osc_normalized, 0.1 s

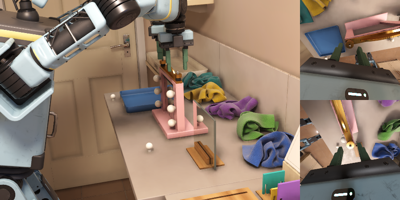R 524 -97 259, 1 -1 -100, 100 -8 1, 45. L 524 119 258, 0 -1 -100, -44 -90 1, 45. Base. Camera 186 -1296 586, 18 92 -33, 97 -21 -6

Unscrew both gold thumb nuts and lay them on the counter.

[0.004, 0.001, -0.044, 0.000, 0.000, 0.000, 0.19, -0.001, -0.001, -0.043, 0.000, 0.000, 0.000, 0.19, 0.000, 0.000, 0.000]
